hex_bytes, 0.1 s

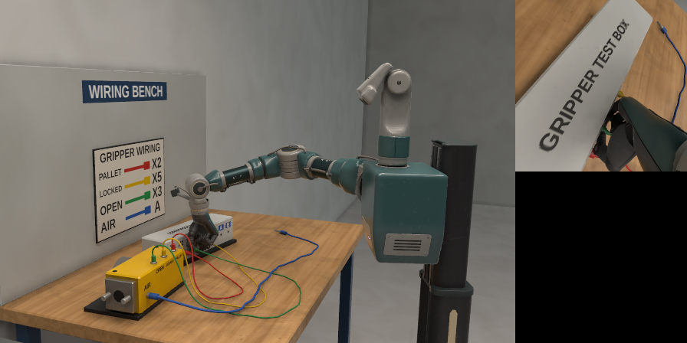R -198 536 1604, -28 86 -42, 52 50 69, 0, tips 16 36 105, 19 58 107, 6 45 63, -10 43 56, -22 42 51. Base. Camera 575, 0 16 99, 100 -1 0

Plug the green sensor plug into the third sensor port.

7EA809805800800800FFF7E878C83A7E7873853800800800800800800800800800800800800
